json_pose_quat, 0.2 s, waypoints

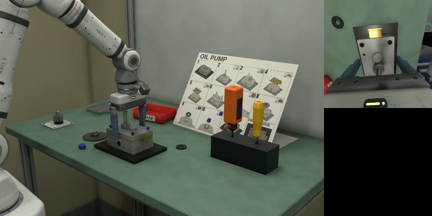R 510 -5 74, 0 1 -100, -100 -8 0, 104. Camera -182 -963 491, 63 72 -29, 75 -66 -2
{"arm": {"position": [0.510, -0.005, 0.074], "rotation": [0.002, -0.736, 0.677, 0.002], "gripper": 0.104}}

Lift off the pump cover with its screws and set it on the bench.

{"arm": {"gripper": 0.064}}
